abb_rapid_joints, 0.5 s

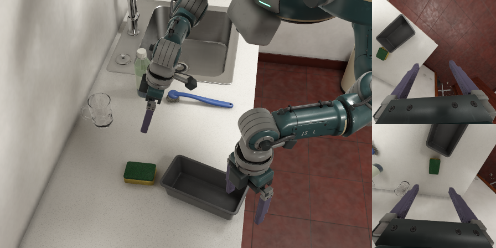R joints 38 4 -46 76 14 -99 83, 394 -97 289, 19 -18 -97, 67 74 -1, 80. L joints 63 48 -63 75 71 -91 23, 397 295 369, 0 0 -100, 0 100 0, 80. Torso joints 961. Camera 779 620 1144, -39 -55 -74, -81 58 0
T_ROB_R: MoveAbsJ [37.6,4.4,-45.7,75.9,13.9,-99.0,82.5], vmax, fine, tool0;
T_ROB_R: g_MoveTo 80.0;
T_ROB_L: MoveAbsJ [62.9,47.6,-62.9,75.3,71.1,-91.4,23.3], vmax, fine, tool0;
T_ROB_L: g_MoveTo 80.0;
Set_torso [961.0];

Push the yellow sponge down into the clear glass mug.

T_ROB_R: MoveAbsJ [37.5,4.4,-46.0,75.4,13.8,-98.3,82.6], vmax, fine, tool0;
T_ROB_L: MoveAbsJ [62.4,47.4,-62.8,75.1,70.8,-91.0,23.1], vmax, fine, tool0;
Set_torso [909.6];
